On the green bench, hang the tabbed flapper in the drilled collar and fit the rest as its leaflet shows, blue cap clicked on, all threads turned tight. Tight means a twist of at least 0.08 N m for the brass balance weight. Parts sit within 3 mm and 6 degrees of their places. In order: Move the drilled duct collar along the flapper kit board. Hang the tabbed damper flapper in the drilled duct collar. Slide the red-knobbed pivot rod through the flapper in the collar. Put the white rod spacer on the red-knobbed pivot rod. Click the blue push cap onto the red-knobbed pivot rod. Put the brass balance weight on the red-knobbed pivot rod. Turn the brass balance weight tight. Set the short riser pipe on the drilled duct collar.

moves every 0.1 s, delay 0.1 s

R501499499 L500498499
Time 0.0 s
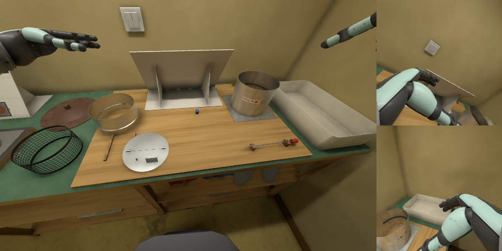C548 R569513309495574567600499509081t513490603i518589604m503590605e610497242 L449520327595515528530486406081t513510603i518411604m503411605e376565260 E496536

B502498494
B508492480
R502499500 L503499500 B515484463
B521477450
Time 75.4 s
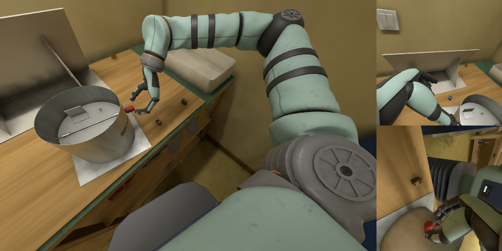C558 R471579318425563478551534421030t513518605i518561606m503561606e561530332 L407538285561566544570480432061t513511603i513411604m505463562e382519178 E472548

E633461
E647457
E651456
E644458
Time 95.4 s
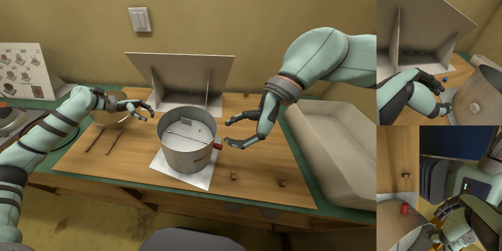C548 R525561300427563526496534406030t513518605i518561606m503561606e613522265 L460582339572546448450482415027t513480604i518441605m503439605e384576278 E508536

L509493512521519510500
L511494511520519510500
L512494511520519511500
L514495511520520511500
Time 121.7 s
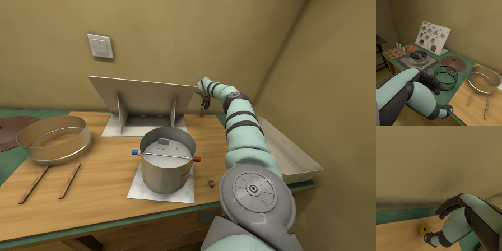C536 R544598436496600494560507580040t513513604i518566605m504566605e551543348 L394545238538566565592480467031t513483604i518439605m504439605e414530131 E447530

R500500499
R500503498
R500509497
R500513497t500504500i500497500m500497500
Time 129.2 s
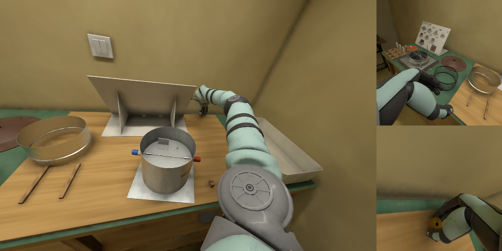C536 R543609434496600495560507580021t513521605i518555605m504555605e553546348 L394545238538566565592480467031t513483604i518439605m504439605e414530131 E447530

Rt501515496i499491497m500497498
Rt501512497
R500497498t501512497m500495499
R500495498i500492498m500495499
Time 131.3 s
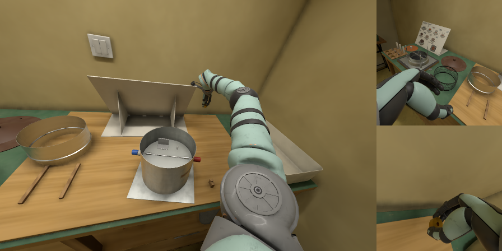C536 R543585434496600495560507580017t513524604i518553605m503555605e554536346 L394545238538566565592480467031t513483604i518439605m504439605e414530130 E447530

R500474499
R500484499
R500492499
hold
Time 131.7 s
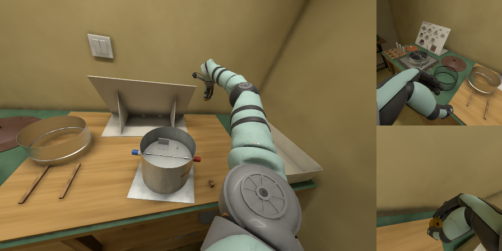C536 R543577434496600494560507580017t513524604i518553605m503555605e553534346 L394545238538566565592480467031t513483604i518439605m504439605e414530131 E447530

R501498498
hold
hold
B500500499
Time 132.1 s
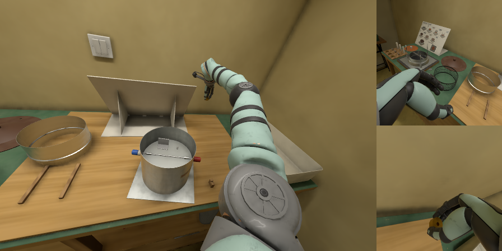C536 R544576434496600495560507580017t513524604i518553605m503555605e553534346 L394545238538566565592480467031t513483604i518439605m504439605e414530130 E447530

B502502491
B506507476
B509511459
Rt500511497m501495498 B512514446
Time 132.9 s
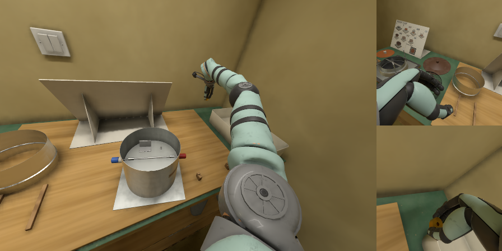C536 R543576434496600495560507580017t512524604i518553605m504555605e551534347 L394545238538566565592480467031t513483604i518439605m504439605e417530128 E447530

B510511456
B506507472
hold
hold
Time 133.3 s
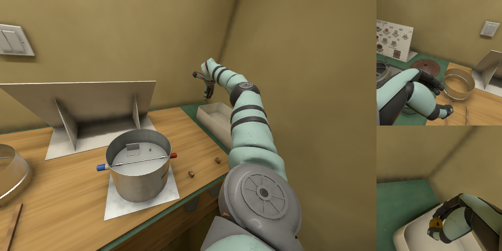C536 R544576434496600495560507580017t512524604i518553605m504555605e554534346 L394545238538566565592480467031t513483604i518439605m504439605e415530130 E447530

hold
hold
hold
hold
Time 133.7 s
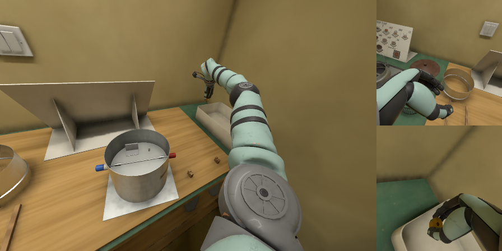C536 R543576434496600495560507580017t512524604i518553605m504555605e553534346 L394545238538566565592480467031t513483604i518439605m504439605e414530130 E447530

hold
hold
R500498497
R497496493500501501500
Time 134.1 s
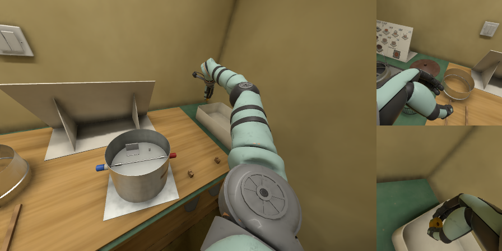C536 R543576434496600495560507580017t512524604i518553605m504555605e553534346 L394545238538566565592480467031t513483604i518439605m504439605e414530130 E447530

R492494487500503501500
R485489476500506502500
R478485466500508503500
R472480460499510504500t502512497
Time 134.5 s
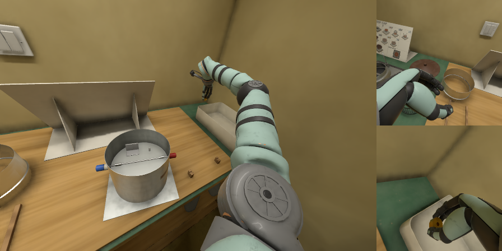C536 R538574427493600495565508576017t512524604i518553605m504555605e558531343 L394545238538566565592480467031t513483604i518439605m504439605e414530130 E447530

R468476458498512504500
R465473459498513503500
R464472460498514502500
R464474459498515501500
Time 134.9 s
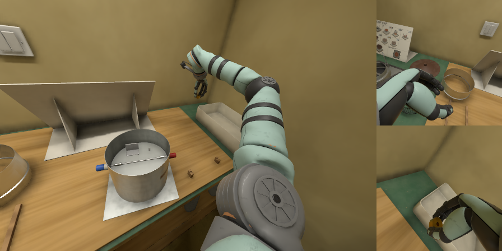C536 R524564410488599496577512563017t513524604i518553605m504555605e562527341 L394545238538566565592480467031t513483604i518439605m504439605e414530131 E447530

R464476457498515501500
R466480454498515501500e480478497
R467485451497514500500e478472494
R469490449498514499500e479473492
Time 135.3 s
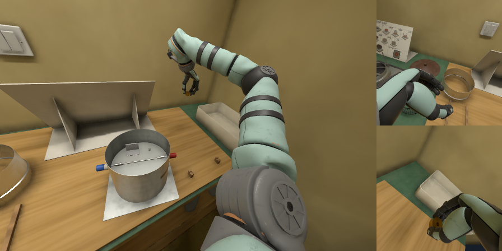C536 R506555388486599498590514542017t513524604i518553605m504555605e554517339 L394545238538566565592480467031t513483604i518439605m504439605e414530131 E447530

R471496448498513498500e479476492
R474501447498512498500e479482494
R475505446498511498500e480487496
R477509445498511498500e479492498
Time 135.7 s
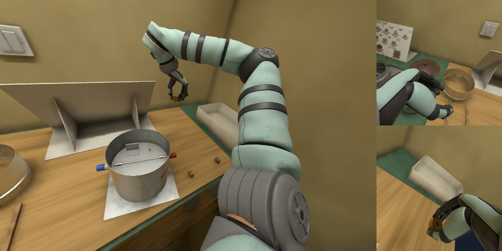C536 R496555369488599499596512526017t513524604i518553605m504555605e549510337 L394545238538566565592480467031t513483604i518439605m504439605e414530131 E447530

R479511445498510498500e478496500
R480514445498509498500e477501502
R481516446499508498500e475502502
R484519451499508499500e474506503
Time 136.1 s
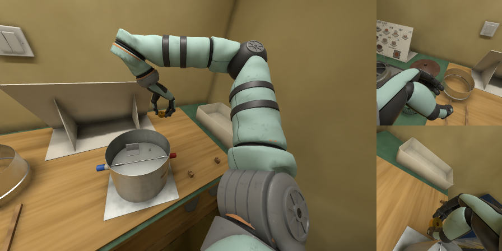C536 R485563343492600501599508511017t513524604i518553605m504555605e537509337 L394545238538566565592480467031t513483604i518439605m504439605e414530131 E447530

R488520458498506499500e477512506
R493521472498504499500
R497522485
R500522494
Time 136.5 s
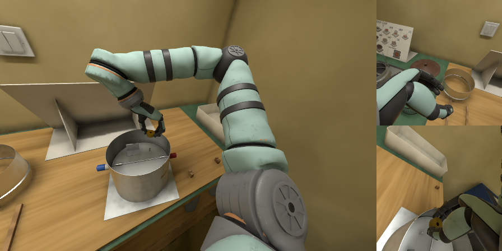C536 R481571331494600501600506505017t513524604i518553605m504555605e531513339 L394545238538566565592480467031t513483604i518439605m504439605e414530131 E447530

R501519499499501501500
R502514499
R502510499
R501507500
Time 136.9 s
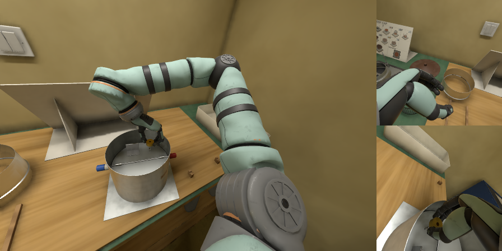C536 R481580330493600500600507504017t513524604i518553605m504555605e529519342 L394545238538566565592480467031t513483604i518439605m504439605e414530131 E447530

R500503500
R501500500
hold
R501499499
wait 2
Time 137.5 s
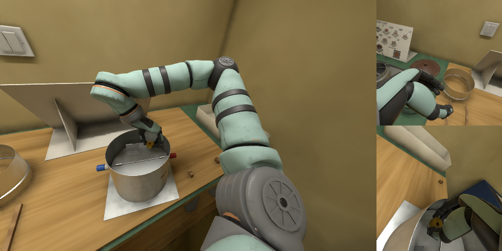C536 R481581330493600500600507504017t513524604i518553605m504555605e529520343 L394545238538566565592480467031t513483604i518439605m504439605e414530131 E447530

hold
R501500499
R501502499
R501503499
R501504499
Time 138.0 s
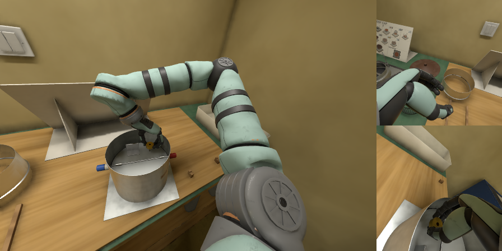C536 R481582329493600500600507504017t513524604i518553605m504555605e529520343 L394545238538566565592480467031t513483604i518439605m504439605e414530131 E447530

R501504499
R501504499
R501503499
R501502500
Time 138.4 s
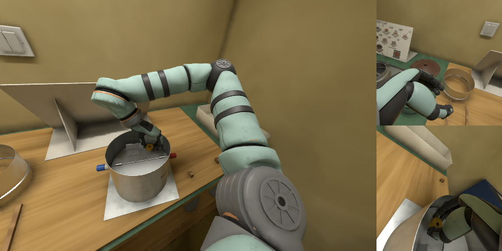C536 R481585329493600500600507504017t513524604i518553605m504555605e528522343 L394545238538566565592480467031t513483604i518439605m504439605e414530131 E447530

R501501500
hold
hold
R502499499500514500500t502518494i499490496m500493496
R502499499500529500500t502520493i499489496m500492496
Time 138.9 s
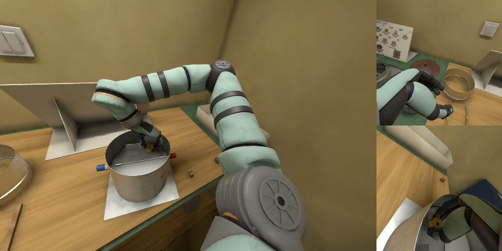C536 R481585329493600500600507504017t513524604i518553605m504555605e528522343 L394545238538566565592480467031t513483604i518439605m504439605e414530131 E447530

R502499499499542500500t502521493i499488496m500491497
R502499499500551500500m500492497
R503499499500555500500
R502499498500556500500
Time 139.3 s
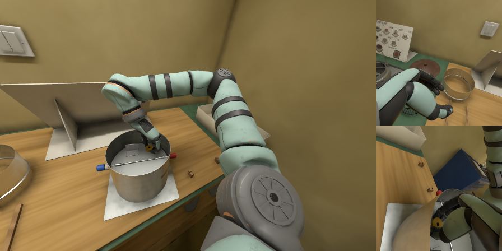C536 R481585329495600505579507439016t513524604i518552605m504554604e536531347 L394545238538566565592480467031t513483604i518439605m504439605e414530131 E447530

R502499498500555500500e532511502
R501499498500555501500
R501499498500556501500
R501499499500556501500
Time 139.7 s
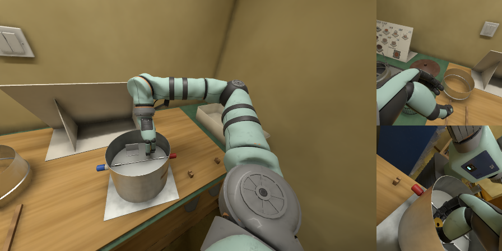C536 R481586328500600507507507401016t513524604i518551605m504554604e551534346 L394545238538566565592480467031t513483604i518439605m504439605e414530131 E447530

R500499499500556501500
R499499499500554501500t502516495i499492497m500494498
R500499499499546501500t501506498i500497499m500498499
R500499499499536501500t500499500i500501500m500501500
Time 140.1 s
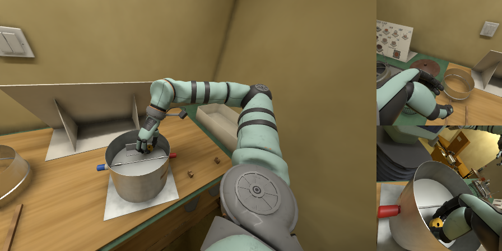C536 R481586328506600506439508421016t513524604i518551605m503554604e563533343 L393545238538566565592480467031t513483604i518439605m504439605e414530131 E447530

R500499499500520501500t500499500i500501500m500501500
Rt500499500i500502500m500502500
Rt500498500i500502500m500502500
R501499499500499500500t500495500i500507500m500506500
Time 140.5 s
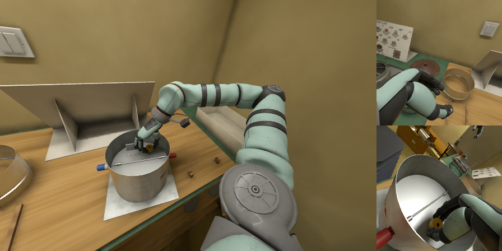C536 R481586328506600503416507446021t512522604i518553605m503556604e568531340 L393545238538566565592480467031t513483604i518439605m504439605e413530131 E447530

R501499499t500494500i500507501
Rt500496500m500504501
Ri500503500
hold
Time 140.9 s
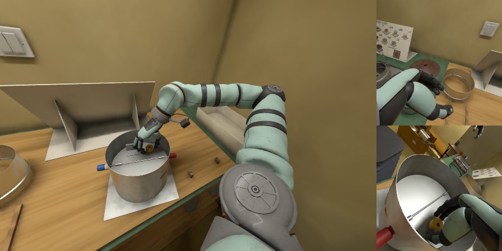C536 R481586328506600503416507446033t512516604i518561605m503562605e568531340 L393545238538566565592480467031t513483604i518439605m504439605e414530131 E447530

R501499500
Ri500501500
R502499500
hold
R501499499
hold
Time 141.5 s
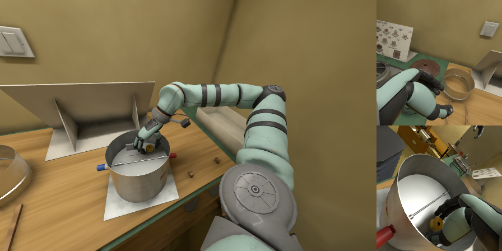C536 R481586328506600503416507446033t512516604i518562605m503562605e569531340 L393545238538566565592480467031t513483604i518439605m504439605e414530131 E447530

R500498499500493500500
R499498500501480500500
R499498501501466500500e477503510
R500498500500454500500
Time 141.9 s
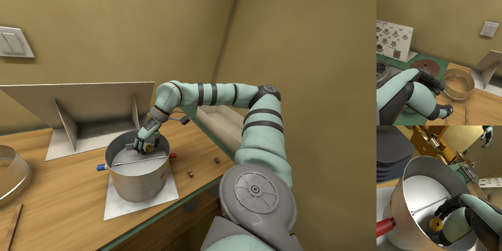C536 R481586328505600505430507429034t512516604i518562605m503562605e566532341 L393545238538566565592480467031t513483604i518439605m504439605e413530131 E447530

R500498500500447500500
R501498500500445500500
R501498500500444500500
R501499500500444500500
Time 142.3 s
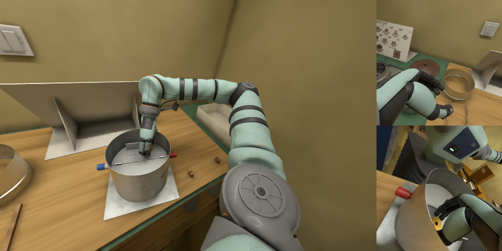C536 R481585328500600507501507400033t512517604i518562605m503562605e552533346 L394545238538566565592480467031t513483604i518439605m504439605e414530131 E447530

R501499500501444499500e460493501
R500498499501444499500
R500498499501445500500t500505500i500495500m500495500
R501498500501445500500
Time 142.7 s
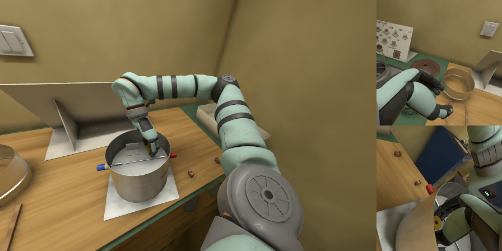C536 R481585328494600504575507435033t512516604i518562605m503562605e536531347 L394545238538566565592480467031t513483604i518439605m504439605e414530131 E447530

R501498500501449500500t500505500i500495500m500495500
R501498500501458500500t500504500i500495500m500495500
R501499500501471500500t500504500i500499500m500495500
R501499500501486500500t500499500m500495500
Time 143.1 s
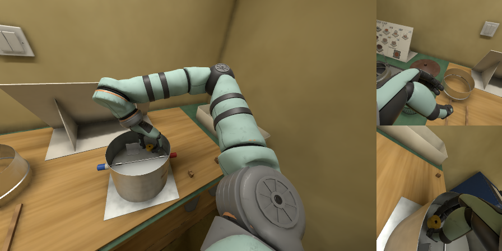C536 R481585328493600499600507498022t513522605i518557606m503555605e528524344 L394545238538566565592480467031t513483604i518439605m504439605e414530131 E447530

Rt500499500i500501500m500494500
R501499500500501500500t500505499i500495499m500498499
R501499500500509500500t501513497i499490498m500497498
R501499500500522500500t501513497
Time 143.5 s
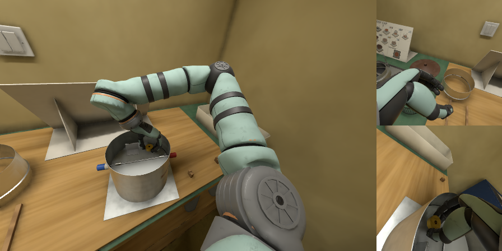C536 R481585328493600500600507500019t512523604i518555605m503552605e528523344 L394545238538566565592480467031t513483604i518439605m504439605e414530131 E447530

R501499499500536500500t502514496i499491498m501495498
R501499499500547500500t503516496i500490497m501495498e511515506
R502499500500553500500t503518494i500488496m501494497
R502499500500555500500t503520493i500487495
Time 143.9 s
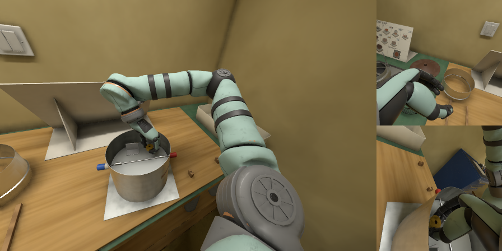C536 R481585328495600504579507439017t512524604i518555605m504552605e534529346 L394545238538566565592480467031t513483604i518439605m504439605e414530131 E447530

R502499500500556501500t503521493i499487495m500494497
R502499499500556501500t503520493
R501498499500556501500
R501498499500556501500
